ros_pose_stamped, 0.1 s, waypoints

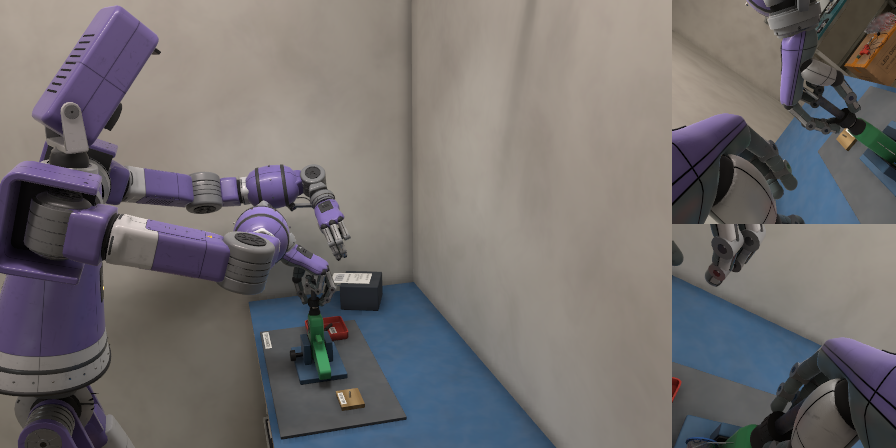R 490 36 175, 0 0 -100, 93 -37 0, 25, tips 15 26 124, 24 66 125, 5 66 125, -10 43 56. L 588 153 235, 28 -32 -90, 18 94 -28, 23, tips 15 -28 124, 23 -66 126, 7 -66 125, -10 -40 66. Base. Camera 209 -1286 771, 24 93 -29, 96 -26 -4
right_pose: {position: {x: 0.4904, y: 0.0358, z: 0.1754}, orientation: {x: 0.827, y: 0.562, z: 0.001, w: 0.001}}
right_gripper: {position: 0.0249}
right_thumb: {thumb_x: 0.0155, thumb_y: 0.0260, thumb_z: 0.1243}
right_index: {index_x: 0.0239, index_y: 0.0659, index_z: 0.1249}
right_middle: {middle_x: 0.0055, middle_y: 0.0658, middle_z: 0.1247}
right_ring: {ring_x: -0.0101, ring_y: 0.0426, ring_z: 0.0559}
left_pose: {position: {x: 0.5877, y: 0.1529, z: 0.2353}, orientation: {x: 0.067, y: 0.974, z: -0.155, w: 0.154}}
left_gripper: {position: 0.0228}
left_thumb: {thumb_x: 0.0153, thumb_y: -0.0280, thumb_z: 0.1244}
left_index: {index_x: 0.0234, index_y: -0.0656, index_z: 0.1258}
left_middle: {middle_x: 0.0067, middle_y: -0.0659, middle_z: 0.1251}
left_ring: {ring_x: -0.0098, ring_y: -0.0405, ring_z: 0.0657}
base: {forward: 0.0000, left: 0.0000, turn_left: 0.000}

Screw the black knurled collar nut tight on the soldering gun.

right_pose: {position: {x: 0.4904, y: 0.0350, z: 0.1759}, orientation: {x: 0.656, y: 0.755, z: 0.001, w: 0.000}}
right_gripper: {position: 0.0290}
right_thumb: {thumb_x: 0.0147, thumb_y: 0.0251, thumb_z: 0.1233}
right_index: {index_x: 0.0239, index_y: 0.0684, index_z: 0.1250}
right_middle: {middle_x: 0.0055, middle_y: 0.0674, middle_z: 0.1248}
right_ring: {ring_x: -0.0100, ring_y: 0.0421, ring_z: 0.0561}
left_pose: {position: {x: 0.5881, y: 0.1525, z: 0.2352}, orientation: {x: 0.065, y: 0.974, z: -0.154, w: 0.153}}
left_gripper: {position: 0.0235}
left_thumb: {thumb_x: 0.0153, thumb_y: -0.0272, thumb_z: 0.1244}
left_index: {index_x: 0.0234, index_y: -0.0655, index_z: 0.1258}
left_ring: {ring_x: -0.0098, ring_y: -0.0405, ring_z: 0.0652}
base: {forward: 0.0001, left: 0.0001, turn_left: 0.000}
